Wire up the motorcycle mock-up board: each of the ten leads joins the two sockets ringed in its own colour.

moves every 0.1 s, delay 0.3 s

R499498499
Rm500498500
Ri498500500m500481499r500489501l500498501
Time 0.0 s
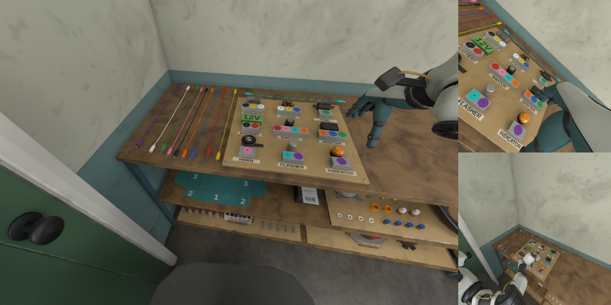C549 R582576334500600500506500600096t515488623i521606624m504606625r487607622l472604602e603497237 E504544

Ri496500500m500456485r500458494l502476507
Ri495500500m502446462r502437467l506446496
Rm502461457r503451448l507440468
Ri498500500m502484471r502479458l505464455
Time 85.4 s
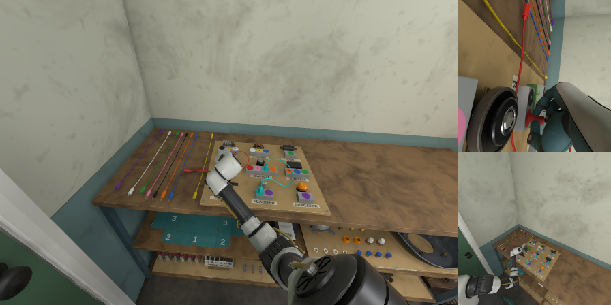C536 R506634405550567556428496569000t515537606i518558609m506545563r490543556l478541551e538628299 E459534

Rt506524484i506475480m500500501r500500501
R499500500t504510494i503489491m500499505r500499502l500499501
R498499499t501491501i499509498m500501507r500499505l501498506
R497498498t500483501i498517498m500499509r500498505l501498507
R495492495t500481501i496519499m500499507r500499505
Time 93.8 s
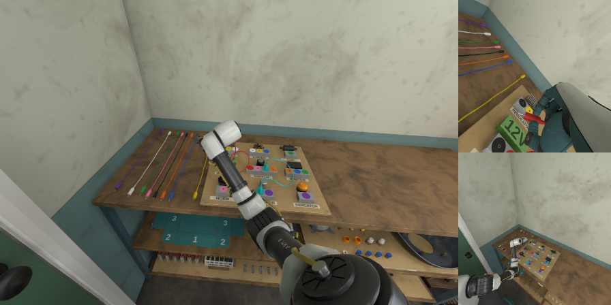C536 R500611409514594530475474593002t518534606i519557608m506545562r490543556l478541551e535616315 E459534

R532500497503494482500
R529504495502494482500
R527507494501493482500
R525509494500493482500
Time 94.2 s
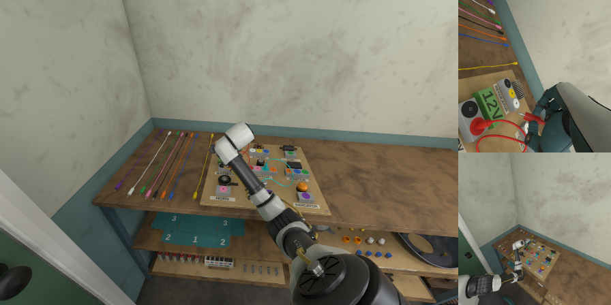C536 R516610408535586537460478589002t518534606i519557608m506545562r490543556l478541551e549615313 E459534

R523511494500493483500
R521514494500493484500
R513519495500496490500
R504523497500498496500
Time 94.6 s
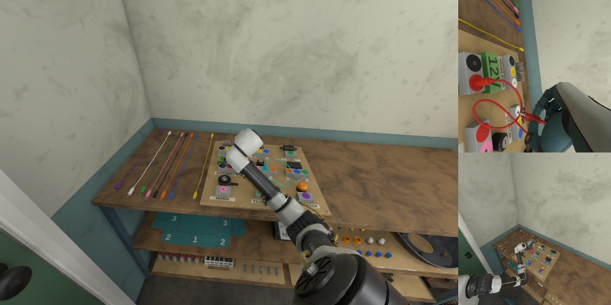C536 R529614406554572544445491583002t518534606i519557608m506545562r490543556l478541551e562613309 E459534

R499521499
R499514499t500506497i501492496
R499506499
R500501499
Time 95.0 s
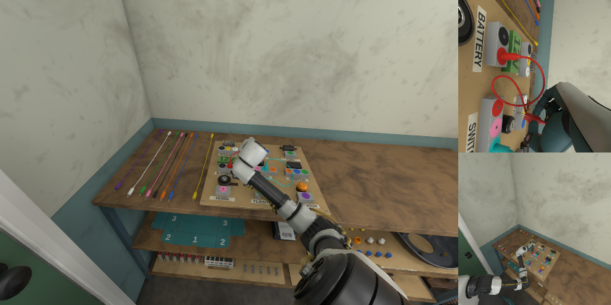C536 R532622406558567546441496581002t518534606i519557608m506545562r490543556l478541551e565615305 E459534

R500498499
hold
R499498499
R499503499500501500500
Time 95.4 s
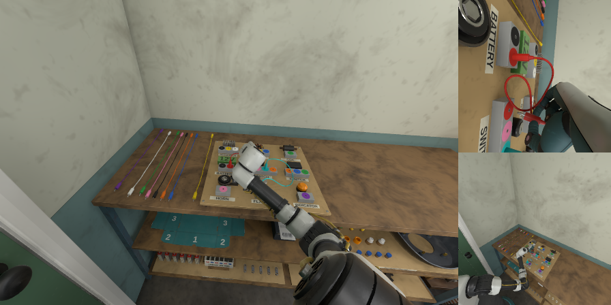C536 R532625406558567546441496581001t518534606i518557608m506545562r490543556l478541551e565616304 E459534

R499508498500501499500
R499508498
R499505498
R500502498
hold
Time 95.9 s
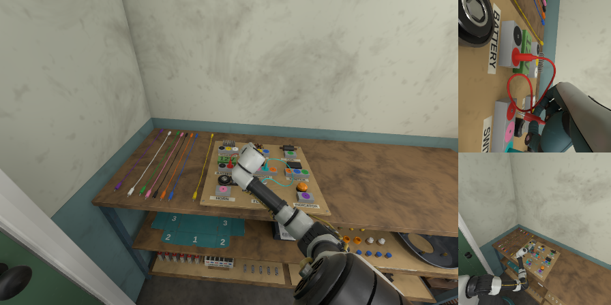C536 R532628406559567545442496581001t518534606i518557608m506545562r490543556l478541551e563618303 E459534

R499499498
R498499497
R498499496
R498499496
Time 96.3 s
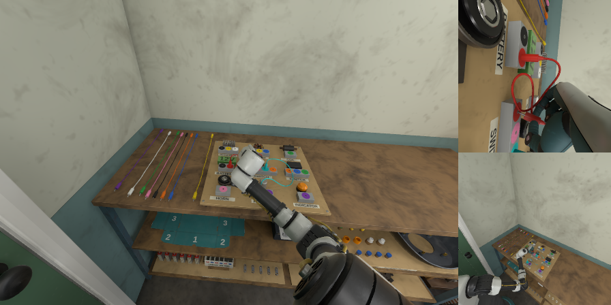C536 R532629405559567545442496581001t518534606i518557608m506545562r490543556l478541551e563618303 E459534

R497499496
R496499496t501507497
R496499497t501509496i502491495
R496500497t501510495i502489494
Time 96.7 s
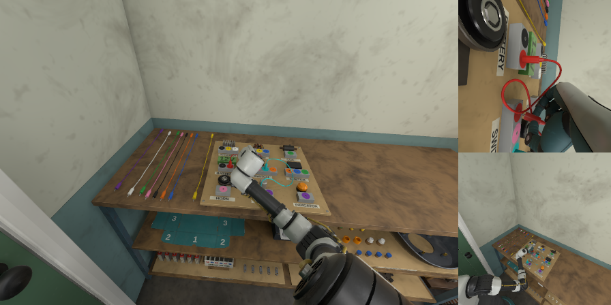C536 R531630404559567545442496581001t518534606i518557608m506545562r490543556l478541551e562619302 E459534

R495501496t501511494i502488493
R495501496t502513494i503487492
Rt502514493i502485491
R499500498i499485490
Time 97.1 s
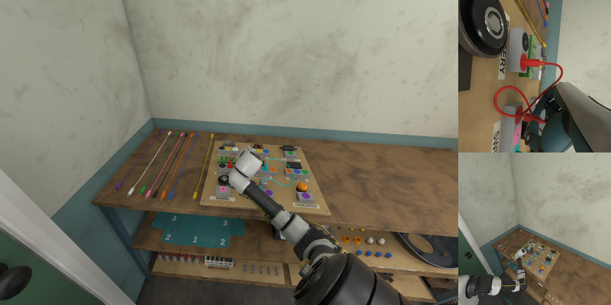C536 R530630404559566545442496581001t518535606i518557608m506545562r490543556l478541551e560620302 E459534

Rt503512494i503487492
Rt502514493i503486491
Rt502511495i502488493
R500499499t502513493i503486491
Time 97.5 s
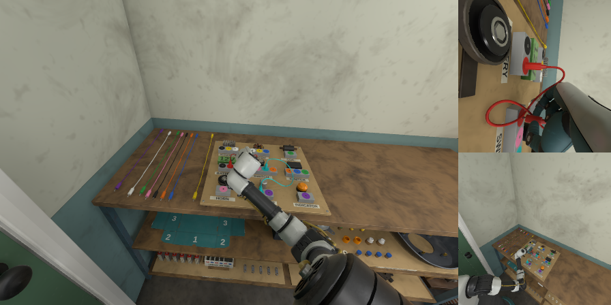C536 R529630403559567545442497581001t517535606i518557609m506545562r490543556l478541551e560621301 E459534

Rt503514493
R501503498t503515492i504484490
R501507498t503518490i504482488
R501510499t504521487i505479485
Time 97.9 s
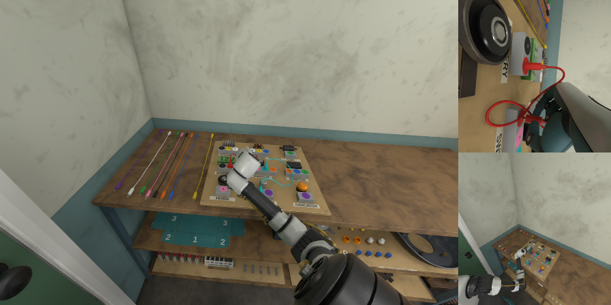C536 R529630403559567545442496581001t516535606i518557609m506545562r490543556l478541551e560621301 E459534

R501511499t504523485i505477482
R502512498t505525483i506475480
R503513498t506527481i507473478
R501511499i507473477
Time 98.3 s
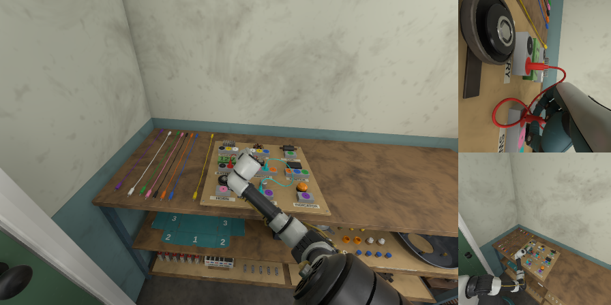C536 R529632404559566546442496581001t515535606i518557609m506545562r490543556l478541551e560621301 E459534

R499512500
R499513499
R500514498
hold
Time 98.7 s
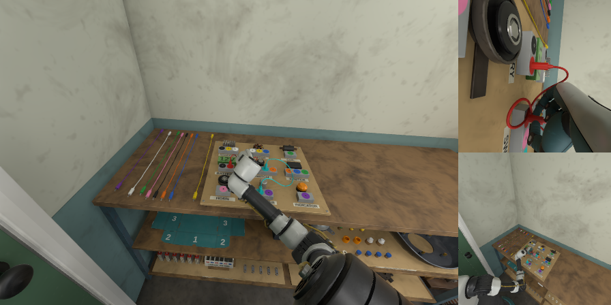C536 R529634404559566547442495581000t514536605i518558609m506545562r490543556l478541551e559622301 E459534

R501513499
hold
hold
R500506499
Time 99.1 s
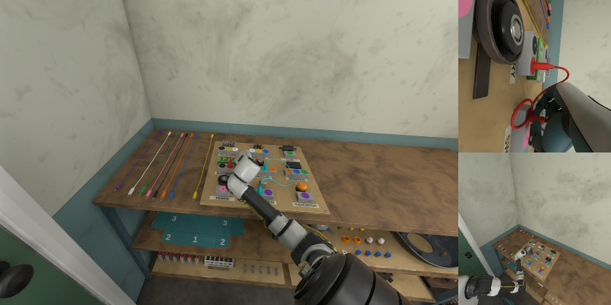C536 R529634404559566547441494581000t513536605i518558609m506545562r490543556l478541551e559622301 E459534

R500500499
R499496500
R499493499
R499496499
R499500499
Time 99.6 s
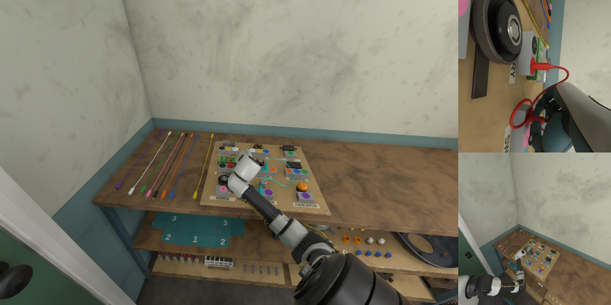C536 R529633403559567545442496581000t514536605i518558609m506545562r490543556l478541551e560621300 E459534

R499501498t506527480i507472476
hold
hold
Ri507472477
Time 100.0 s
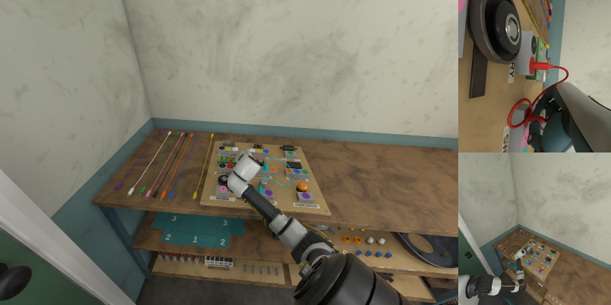C536 R529633403559566546442496581000t515537606i518558609m506545562r490543556l478541551e559622300 E459534

R499500499t505518489i504480485m500500503r500499502l500499501
R499499498t502499498i500500495m500499506r500498506l500499503
R498498497t500485501i498515498m500499510r500499506l501497506
R495493495t500482502i498518499m500499508r500498508l501499507
R492485493t501485501i498518500r500499507
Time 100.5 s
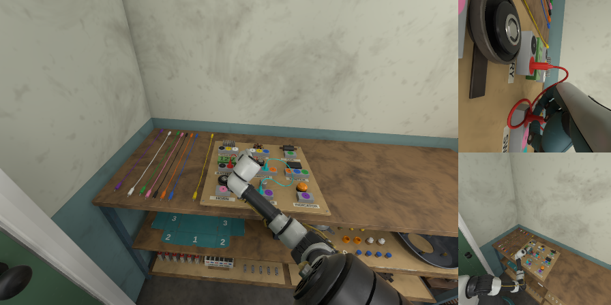C536 R529633403559567545442496581001t516535605i518559607m507544567r490541559l478540553e559622300 E459534

R490476491t501494500i499510500m500500502r500499504
R488468491i499506500l500500501
R489462491i499502500
R491459492i500497500
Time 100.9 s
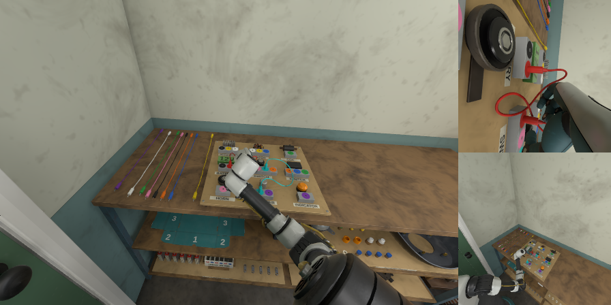C536 R526628401559567545442496581027t516519607i516578607m506543574r490540567l479539559e558622301 E459534

R494459494i501495501
R496463496
R498476498i500498500r500500499
hold
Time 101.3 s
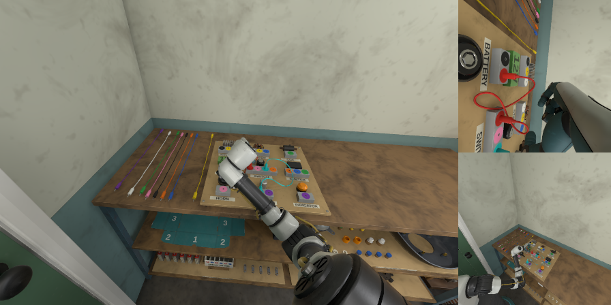C536 R523612398559567546442496581027t516518607i516577607m506543574r490540567l478539559e553620306 E459534

hold
hold
R500498498
hold
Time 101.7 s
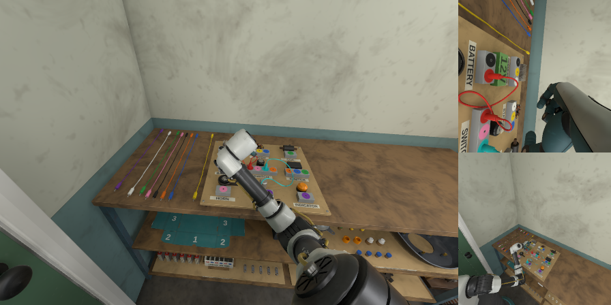C536 R522606398559567545442497581026t516518607i516575607m506543574r490540566l478539559e551618309 E459534

R494499495497499503500t499493507i499510511
R484501489492496507500t499488513i499511514
R476501485489494510500t499491511
R473501482487494511500i500503503
R472501481487493510500t499500502
R472501480487493510500t500499501
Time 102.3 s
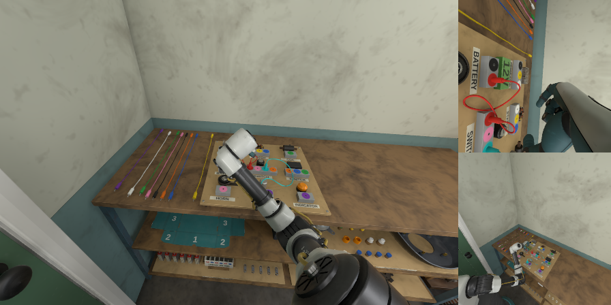C536 R516608394551576541438499578042t515508618i515587621m506543574r490540566l478539559e549618310 E459534

R473501479486493510500
R474501479486493509500
R474501479486493508500t500499500
R474503478485493508500
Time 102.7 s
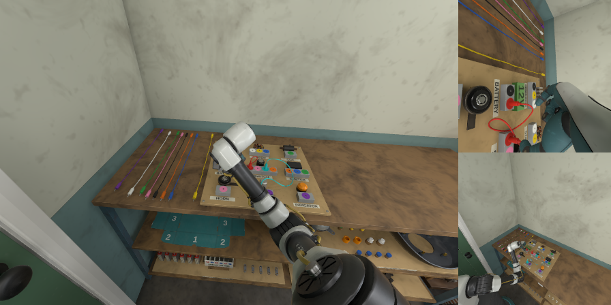C536 R504609386535589529430504572044t515507620i515588621m506543574r490540566l478539559e544617312 E459534

R475505479485493507500
R478509479484493507500
R481513481484493506500
R485518483484494504500
